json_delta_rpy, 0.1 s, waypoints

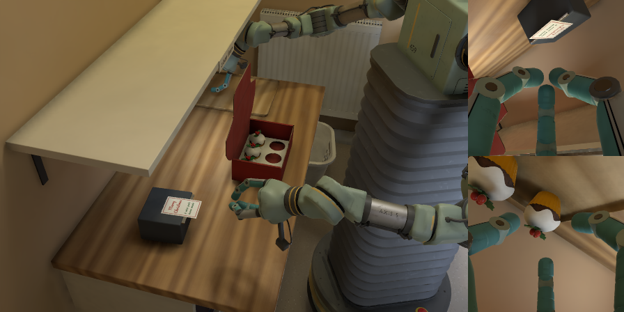R 641 -411 79, 64 -8 -76, 13 99 0, 57, tips 0 -37 147, 32 18 146, -31 18 146. L 633 289 165, 66 -56 -50, 65 76 0, 8, tips 0 12 147, 10 -6 147, -10 -5 147. Base. Camera 746 988 886, -11 -76 -64, -99 14 1

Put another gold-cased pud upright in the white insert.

{"right": {"position": {"x": 17.3, "y": -1.4, "z": -16.9}, "rotation": {"roll": 1.3, "pitch": 8.6, "yaw": 0.1}, "grip": 0.44, "thumb": {"thumb_x": 0.0, "thumb_y": -3.0, "thumb_z": -0.1}, "index": {"index_x": 3.4, "index_y": 2.3, "index_z": -0.1}, "middle": {"middle_x": -2.9, "middle_y": 1.8, "middle_z": -0.1}}, "left": {"position": {"x": -0.2, "y": 0.3, "z": 0.1}, "rotation": {"roll": 0.8, "pitch": -0.1, "yaw": 0.0}, "thumb": {"thumb_x": 0.0, "thumb_y": -0.2, "thumb_z": 0.1}, "index": {"index_x": 0.0, "index_y": -0.6, "index_z": 0.1}, "middle": {"middle_x": -0.3, "middle_y": -0.1, "middle_z": 0.2}}, "base": {"forward": 0.0, "left": -0.2, "turn_left": 0.0}}
